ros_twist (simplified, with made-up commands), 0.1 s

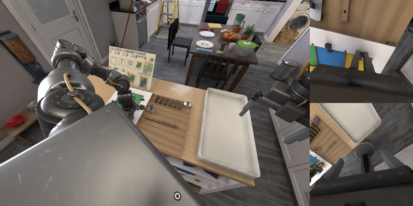R 456 -25 1305, 0 0 -100, 0 -100 0, 110. L 276 484 936, 0 0 -100, -88 -47 0, 13. Base. Head 48 50. Camera 102 58 1612, 43 48 -77, 74 -67 0

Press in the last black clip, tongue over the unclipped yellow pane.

right_twist: {linear: {x: 0.000, y: 0.000, z: 0.000}, angular: {x: 0.00, y: 0.00, z: 0.00}}
right_gripper: {position: 0.110}
left_twist: {linear: {x: -0.002, y: 0.008, z: -0.032}, angular: {x: 0.00, y: 0.00, z: 0.00}}
left_gripper: {position: 0.000}
cmd_vel: {linear: {x: 0.000, y: 0.000}, angular: {z: 0.00}}
head: {pan: 0.00, tilt: 0.00}
